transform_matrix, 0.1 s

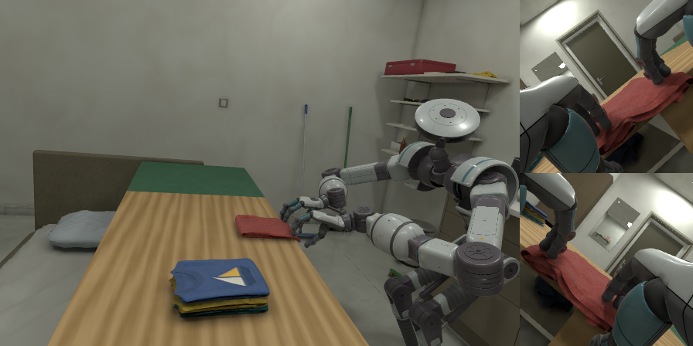R 759 -88 8, 62 5 -78, 76 21 61, 52, tips 21 22 153, 29 95 154, 6 94 154. L 757 66 6, 61 -6 -79, -76 22 -61, 52, tips 21 -22 154, 30 -94 155, 6 -94 155. Base. Camera 1239 1314 551, -22 -95 -22, -97 19 11
right matrix: -0.192 0.761 0.619 0.759 0.977 0.207 0.048 -0.088 -0.091 0.614 -0.784 0.008; gripper: 0.052; thumb: 0.021 0.022 0.153; index: 0.029 0.095 0.154; middle: 0.006 0.094 0.154
left matrix: -0.209 -0.764 0.611 0.757 -0.974 0.218 -0.062 0.066 -0.086 -0.608 -0.789 0.006; gripper: 0.052; thumb: 0.021 -0.022 0.154; index: 0.030 -0.094 0.155; middle: 0.006 -0.094 0.155
base: 0.000 0.000 0.000

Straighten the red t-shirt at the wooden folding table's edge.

right matrix: -0.176 0.665 0.726 0.761 0.977 0.206 0.049 -0.088 -0.117 0.718 -0.686 0.001; middle: 0.006 0.095 0.154
left matrix: -0.194 -0.666 0.720 0.759 -0.974 0.216 -0.063 0.066 -0.113 -0.714 -0.691 0.000; gripper: 0.053; middle: 0.006 -0.095 0.155
